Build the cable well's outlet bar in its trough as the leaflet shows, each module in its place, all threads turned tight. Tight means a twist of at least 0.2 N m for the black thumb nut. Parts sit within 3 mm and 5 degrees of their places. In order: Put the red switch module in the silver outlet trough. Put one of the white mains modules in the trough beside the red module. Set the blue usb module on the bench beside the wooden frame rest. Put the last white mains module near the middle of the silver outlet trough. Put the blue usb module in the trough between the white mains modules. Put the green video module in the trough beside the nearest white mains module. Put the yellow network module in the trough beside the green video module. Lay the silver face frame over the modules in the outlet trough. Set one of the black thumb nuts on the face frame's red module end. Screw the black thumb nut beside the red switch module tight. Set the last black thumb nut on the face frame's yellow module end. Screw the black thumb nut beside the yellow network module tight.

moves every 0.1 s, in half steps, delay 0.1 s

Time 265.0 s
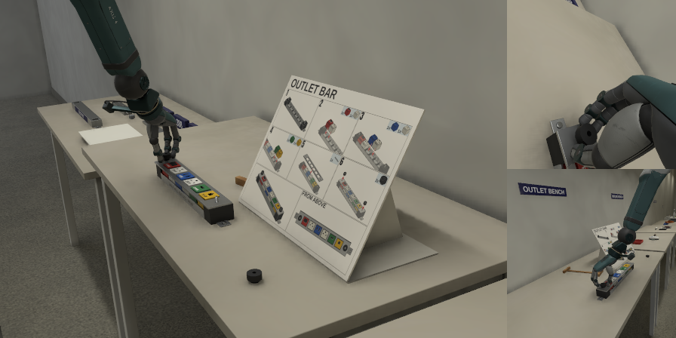C519 R439610606500600500545500589028t515526624i525569626m506569625e409482538

Ri499502500m500502500
hold
R500498492
R503498482500502500500m500499500
R515498471500506500500
R529500473500506500500
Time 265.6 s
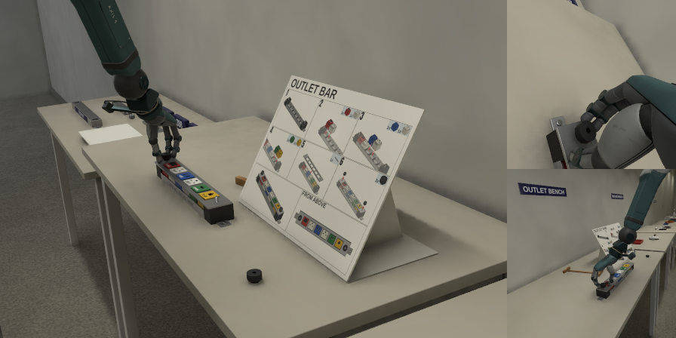C519 R439610604500600500546500589033t515523624i524573626m506571625e410481537

R536500506i499495499
R528500546i499493499
R498500549500496500500i500498500
R469502528500494500500
R458500521500492500500i500501500
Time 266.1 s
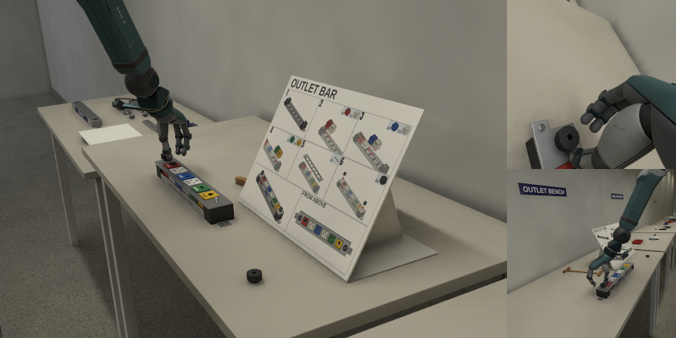C519 R443610609500600500546500589033t511521624i524570625m506570625e410484538

R458498523500492500500t507504501
R455498497500494500500t509508500
R461500462t506509500
R495500453500502500500t501503500
R532498468500508500500t498500500
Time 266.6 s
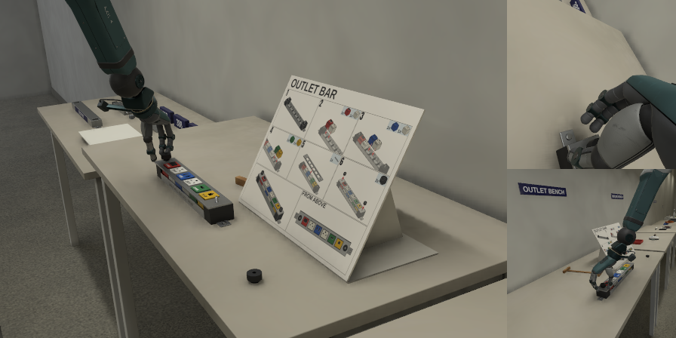C519 R434610606500600500542500591032t517525625i524570625m507573626e407481539

R550502471500512500500t498498500
R553502470500512500500m499493498
R545502503m499495498
R534502541i499493500m500499500
R501502548498496499500i500497500m500501500
